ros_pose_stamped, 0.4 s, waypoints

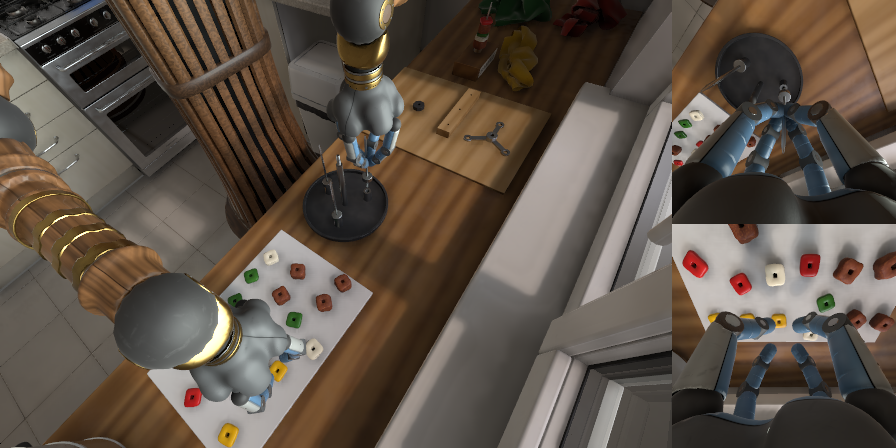R 735 -385 94, 0 0 -100, 56 83 0, 41, tips 0 -30 179, 30 0 179, 0 30 179, -30 0 179. L 578 7 154, 0 0 -100, -30 96 0, 0, tips 0 10 178, 10 0 179, 0 -8 179, -9 0 179. Camera 904 -294 637, -44 26 -86, 66 74 -11
right_pose: {position: {x: 0.7352, y: -0.3851, z: 0.0938}, orientation: {x: -0.292, y: -0.956, z: 0.000, w: 0.001}}
right_gripper: {position: 0.0411}
right_thumb: {thumb_x: 0.0000, thumb_y: -0.0305, thumb_z: 0.1791}
right_index: {index_x: 0.0302, index_y: 0.0000, index_z: 0.1788}
right_middle: {middle_x: 0.0000, middle_y: 0.0302, middle_z: 0.1789}
right_ring: {ring_x: -0.0301, ring_y: 0.0000, ring_z: 0.1789}
left_pose: {position: {x: 0.5778, y: 0.0073, z: 0.1536}, orientation: {x: 0.149, y: -0.989, z: 0.000, w: 0.001}}
left_gripper: {position: 0.0000}
left_thumb: {thumb_x: 0.0000, thumb_y: 0.0103, thumb_z: 0.1783}
left_index: {index_x: 0.0102, index_y: 0.0003, index_z: 0.1786}
left_middle: {middle_x: -0.0001, middle_y: -0.0085, middle_z: 0.1792}
left_ring: {ring_x: -0.0085, ring_y: 0.0001, ring_z: 0.1789}

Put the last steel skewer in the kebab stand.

right_pose: {position: {x: 0.7353, y: -0.3851, z: 0.0937}, orientation: {x: -0.293, y: -0.956, z: 0.001, w: 0.001}}
right_thumb: {thumb_x: 0.0000, thumb_y: -0.0304, thumb_z: 0.1794}
right_index: {index_x: 0.0305, index_y: 0.0000, index_z: 0.1790}
right_middle: {middle_x: 0.0000, middle_y: 0.0306, middle_z: 0.1790}
right_ring: {ring_x: -0.0305, ring_y: 0.0000, ring_z: 0.1790}
left_pose: {position: {x: 0.5799, y: 0.0065, z: 0.1408}, orientation: {x: 0.149, y: -0.989, z: -0.001, w: 0.001}}
left_thumb: {thumb_x: 0.0000, thumb_y: -0.0024, thumb_z: 0.1705}
left_index: {index_x: -0.0073, index_y: 0.0002, index_z: 0.1682}
left_middle: {middle_x: -0.0001, middle_y: 0.0088, middle_z: 0.1688}
left_ring: {ring_x: 0.0097, ring_y: 0.0001, ring_z: 0.1675}
